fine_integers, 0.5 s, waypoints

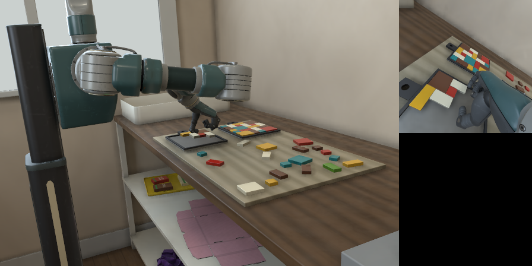R 461 141 44, 0 15 -99, 100 -1 -1, 31, tips 15 15 107, 16 79 108, 7 44 74, -10 40 66, -22 39 59. Base. Camera -97 -1101 400, 38 89 -25, 91 -41 -7
46117,14098,4359,-21575,-21262,-1553,3115,1526,1502,10727,1582,7860,10782,657,4375,7390,-980,4014,6604,-2158,3924,5926,0,0,0

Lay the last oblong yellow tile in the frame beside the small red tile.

54798,-4583,5189,-22538,-20922,-1087,3115,1540,1527,10789,1577,7832,10824,659,4376,7401,-985,4011,6592,-2133,3930,5892,-14,-20,1
